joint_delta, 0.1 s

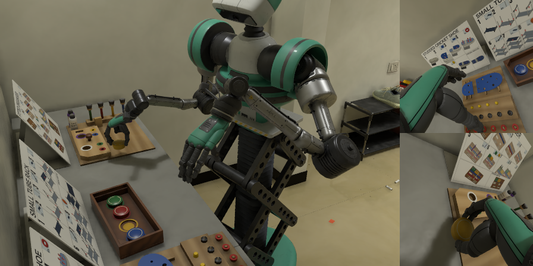R joints -14 15 14 126 -10 -85 47, 361 -403 86, 0 -2 -100, 60 -80 1, 47, tips 15 16 124, 24 77 126, 7 78 125, -9 41 57, -21 40 52. L joints 37 49 -18 128 45 -100 39, 456 229 314, 0 0 -100, -100 0 0, 96, tips 15 12 123, 21 -106 124, 4 -106 125, -13 -107 122, -28 -104 102. Torso joints 307. Base. Camera 995 864 844, -57 -68 -46, -76 65 -1

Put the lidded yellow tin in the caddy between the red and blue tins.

R551485414494452465513485t501517497i499491499m499491498r499501499l500501500 L499500501500500501500500
